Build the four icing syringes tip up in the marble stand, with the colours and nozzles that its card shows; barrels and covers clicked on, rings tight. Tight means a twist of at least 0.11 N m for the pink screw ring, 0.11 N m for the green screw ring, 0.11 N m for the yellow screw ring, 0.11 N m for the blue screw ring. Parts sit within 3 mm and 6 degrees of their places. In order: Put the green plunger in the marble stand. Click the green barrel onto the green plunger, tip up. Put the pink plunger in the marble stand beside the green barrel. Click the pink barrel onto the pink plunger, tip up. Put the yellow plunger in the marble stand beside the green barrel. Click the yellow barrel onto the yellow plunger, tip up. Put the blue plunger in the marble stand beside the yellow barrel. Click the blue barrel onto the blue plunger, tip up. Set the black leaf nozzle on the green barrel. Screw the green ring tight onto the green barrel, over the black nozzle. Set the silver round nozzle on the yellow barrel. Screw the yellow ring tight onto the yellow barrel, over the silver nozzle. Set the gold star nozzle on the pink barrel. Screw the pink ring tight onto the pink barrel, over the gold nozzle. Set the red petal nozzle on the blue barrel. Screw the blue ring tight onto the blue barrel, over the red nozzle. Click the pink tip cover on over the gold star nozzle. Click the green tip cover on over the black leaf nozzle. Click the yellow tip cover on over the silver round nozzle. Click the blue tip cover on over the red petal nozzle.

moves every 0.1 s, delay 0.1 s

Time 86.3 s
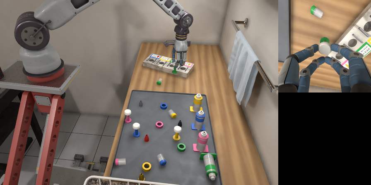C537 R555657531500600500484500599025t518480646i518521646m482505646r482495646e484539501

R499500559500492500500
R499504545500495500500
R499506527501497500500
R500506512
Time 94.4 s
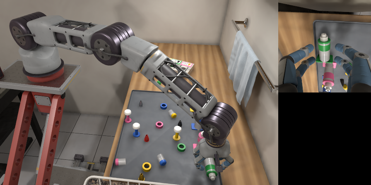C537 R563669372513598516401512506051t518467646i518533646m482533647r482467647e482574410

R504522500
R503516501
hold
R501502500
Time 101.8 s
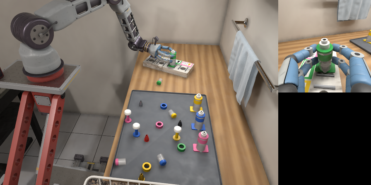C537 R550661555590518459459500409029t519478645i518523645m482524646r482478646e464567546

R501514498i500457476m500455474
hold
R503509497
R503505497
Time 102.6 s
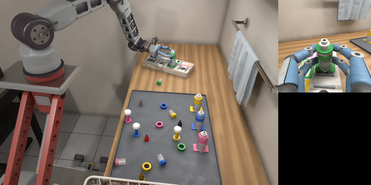C537 R550661555590518459459500409029t519478645i518523645m482524646r482478646e464567547

hold
R501499498
R502496498500499500500
R502494498
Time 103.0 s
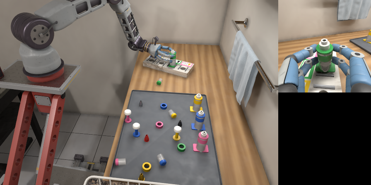C537 R550660554590519459459500409029t519478645i518523645m482524646r482478646e464566546

R501494499
hold
R500498500
R500499500
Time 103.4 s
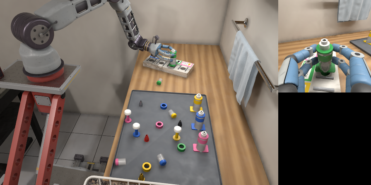C537 R550659554590519460460500409029t519478645i518523645m482524646r482478646e464564546

hold
hold
R500501500501501502500
R500503501502501504500
R499504501503502505500
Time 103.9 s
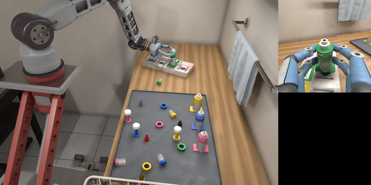C537 R550659554589520460459500409029t519478645i518523645m482524646r482478646e464564545

R499506501503502505500
R499509501
R500511500
R500513499
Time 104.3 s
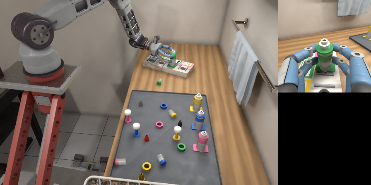C537 R550661554587526459457501410029t519478645i518523645m482524646r482478646e464563545

R500515499
R500514499501500501500
hold
R500507498
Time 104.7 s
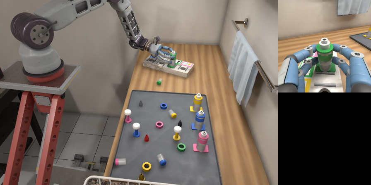C537 R550662555587526459457501410029t519478645i518523645m482524646r482478645e464565546

R499503499
R500500499500500501500
R500499499
R500498499
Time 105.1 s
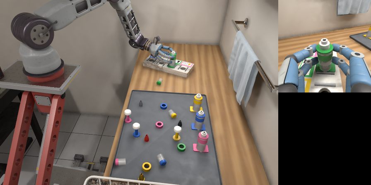C537 R550662555587527459457501410029t519478645i518523645m482524646r482478646e464564545

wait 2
Rt500516494i500476491m500475490r500525490
Rt501500500i500499500m500499500r500501500
Rt500499500i500500501m500501500r500500501
R500499499i500501500r500501500
Rt500500499r500501500
Ri500500499m500500499r500500499
R499499500t500499500i500502500m500502500r500499499
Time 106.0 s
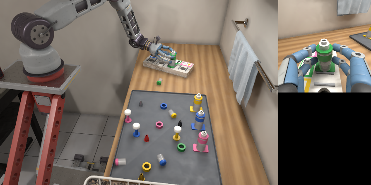C537 R550662554587527459457501410035t519475645i518525646m482526646r482475647e464563545

R494496502500499501500t500499500i500502500
R488491506499498501500
R484475508499497501500
R481461506499496501500m500501500r500499500
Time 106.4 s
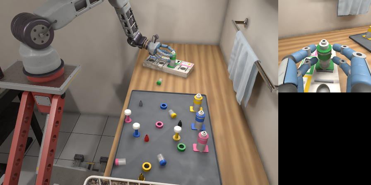C537 R547659556588527460459500409038t519473645i518527646m482527646r482474646e463561546

R480458486496495505500t500499500i500501500r500498500
R478467466491493510500t500498501i500501501m500501500r500497501
R477482449486489517500i500502501
R474497443483485522500
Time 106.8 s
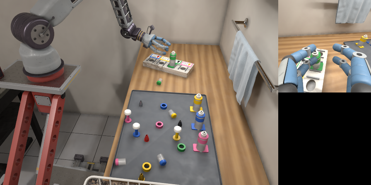C537 R538644548588533466468488406040t519472646i518528646m482528646r482472646e458541541

R473506440483483525500
R472508440485482526500
R473509440487482527500
R473509440488481527500
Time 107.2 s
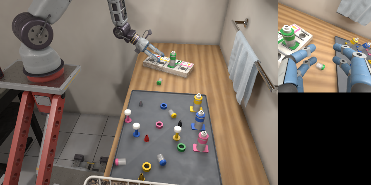C537 R526647523579556477502460408041t519471646i518529647m482528646r482471647e459522525

R474509441490481526500
R474509440492481526500
R474509440494481525500
R474509440495482524500
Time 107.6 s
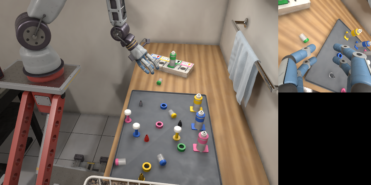C537 R515651498559580487542456421041t519471646i518529647m482528646r482471647e462510502

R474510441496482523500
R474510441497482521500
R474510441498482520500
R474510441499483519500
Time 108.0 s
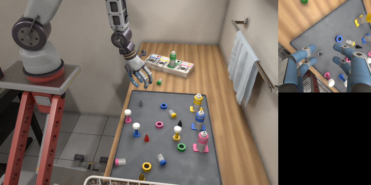C537 R503656474534594495573470439041t519471646i518529647m482528646r482471647e463505478

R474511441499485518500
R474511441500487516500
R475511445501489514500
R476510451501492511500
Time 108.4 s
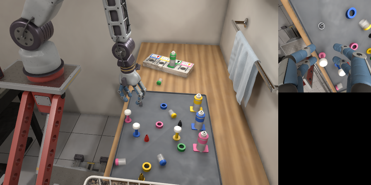C537 R492660450510599498589490456041t519471646i518529647m482528646r482471647e464506457

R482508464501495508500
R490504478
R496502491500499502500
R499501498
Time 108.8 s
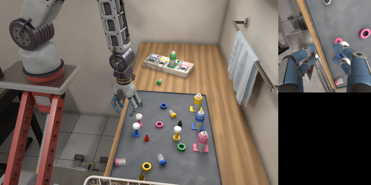C537 R485663436501600500592499462041t519471646i518529647m482528646r482471647e463509444

hold
hold
R505497499500499500500
R509494498500495500500
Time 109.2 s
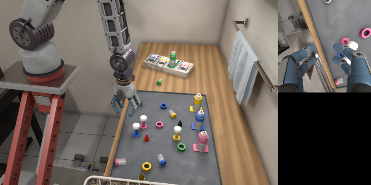C537 R485663436500600500593500462041t519471646i518529647m482528646r482471647e464509443

R513494497500484500500
R515497497500472500500
R515499497500465500500
R514500497500462500500
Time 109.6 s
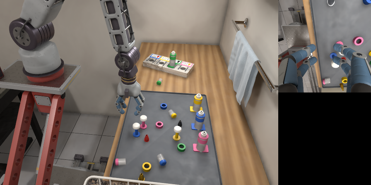C537 R491661435500600500599500490041t519471646i518529647m482528646r482471647e463508444

R513501497500460500500
R513501497500460500500
R513501498500460499500
R512501498500460499500
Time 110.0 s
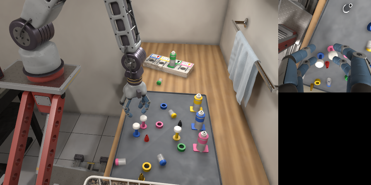C537 R496661434500600500589500545041t519471646i518529647m482528646r482471647e465510444

R512501497500460500500
R512502497500461500500
R513502497500461500500
R513502498500461500500
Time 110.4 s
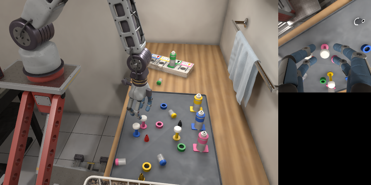C537 R501662433500600500551500586041t519471646i518529647m482528646r482471647e467512443

R514502497499462500500
R513502497500465500500
R512502497500472499500
R509501498500480499500
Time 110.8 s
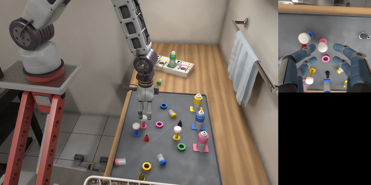C537 R507662431499600500501500600041t519471646i518529647m482528646r482471647e469514443

R505501499500489500500
hold
R500500500
hold
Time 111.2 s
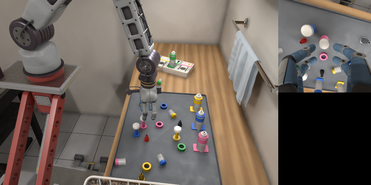C537 R509663431500600500487500599041t519471646i518529647m482528646r482471647e470515443

R500501500
R500507500
R500513500
R500516500
R500514500
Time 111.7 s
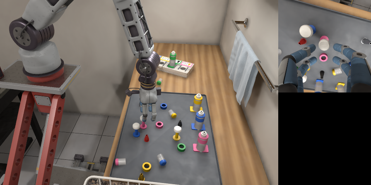C537 R509666431500600500487500599041t519471646i518529647m482528646r482471647e472517443

R499509500
hold
hold
hold
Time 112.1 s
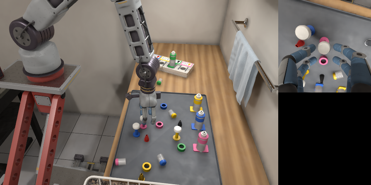C537 R508669431500600500487500599041t519471646i518529647m482528646r482471647e474520442

Rt500503500i500496500m500497500r500504500
Rt500504500i500495500m500496500r500505500
Rt500504500i500495500m500496500r500505500
Rt500504500i500495500m500496500r500505500
Rt500504500i500495500m500496500r500505500
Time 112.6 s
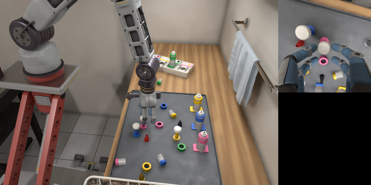C537 R508669431500600500487500599033t519476646i518524647m482525646r482476647e474520442

Rt500504500i500495500m500496500r500505500
Rt500499500i500499500m500496500r500505500
Rm500496500r500505500
Rm500496500r500505500
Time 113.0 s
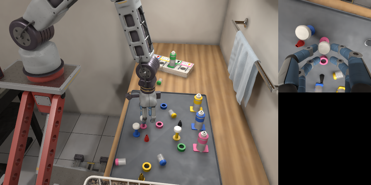C537 R508669431500600500487500599029t519477647i518522647m482520646r482482647e474520442

Rm500496500r500505500
Rm500496500r500505500
Rm500496500r500505500
Rm500496500r500505500
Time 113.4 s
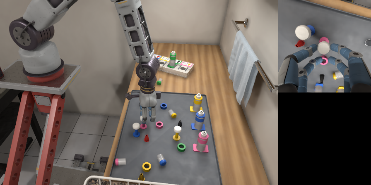C537 R508669431500600500487500599030t519476646i518522647m482516646r482487647e474520442

Rm500496500r500505500
Rm500496500r500505500
Rm500496500r500505500
Rm500496500
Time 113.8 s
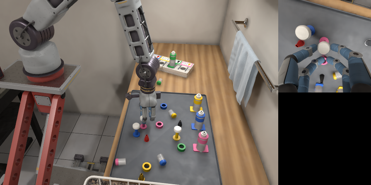C537 R508669431500600500487500599030t519476646i518522647m482511646r482493647e474520442

Rm500496500
Rm500495500
Ri500498499m500498499r500503499
R501499500t500505499i500491498m500493497r500509496
R502494502t500510497i500485495m500487493r500516492
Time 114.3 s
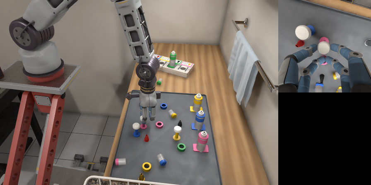C537 R508669431500600500487500599029t519476646i518521647m482508647r482495647e474520442

R504488507t500512496i500483494m500484492r500518490
R511484521
R519483536500499500500m500484492r500517491
R526487548500498500500
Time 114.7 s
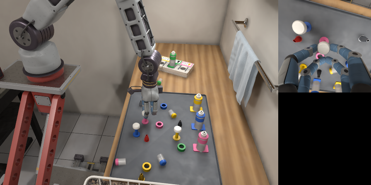C537 R512664437500600500487500599025t519478646i518519646m482507646r482497646e473517445

R529491553500498500500
R531495555500498500500
R531496556
R531496556501498500500
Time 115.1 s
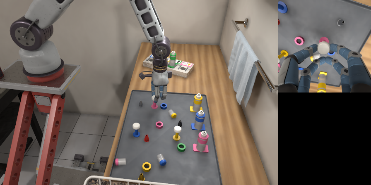C537 R524661459500600499484501599025t519478646i518519646m482507646r482497646e475517460

R530496556501498500500
R530497555501498500500
R530497555500498500500
R530497555500497500500
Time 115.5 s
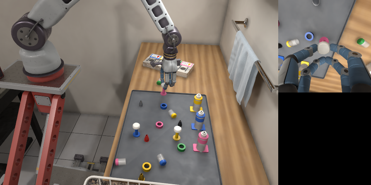C537 R536659482499600500482500598025t519478646i518519646m482507646r482497646e479521475

R530496556501497499500
R531496556501498499500
R531496556501498500500
R530497555500498500500
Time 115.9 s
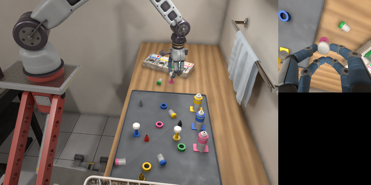C537 R549657506500600500478500598025t519478646i518519646m482507646r482497646e482529488

R530497555500498499500
R530497556501498499500
R530498555501498500500
R527501550
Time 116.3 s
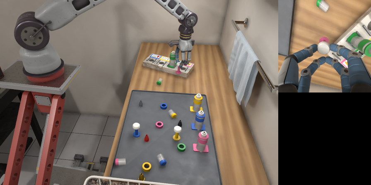C537 R562656529500600500475500597025t519478646i518519646m482507646r482497646e486542500

R524504543500499499500
R516506529
R509507515
R503504505501500500500
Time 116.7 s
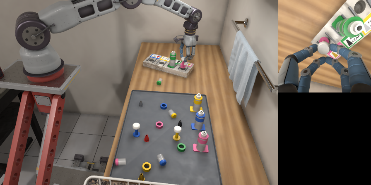C537 R570658544500600499474501597025t519478646i518519646m482507646r482497646e489561509

hold
hold
hold
R501506501500500499500
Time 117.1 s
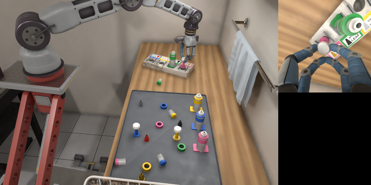C537 R570659545500600500474500597025t519478646i518519646m482507646r482497646e489563510

R501511502500500498500
R500516502
R500515501
R500515500
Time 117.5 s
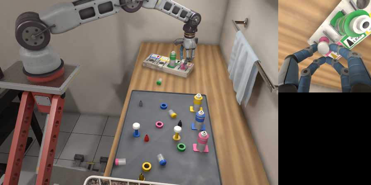C537 R570663546502600500474500597025t519478646i518519646m482507646r482497646e490565510

R500511500
R500507500
hold
hold
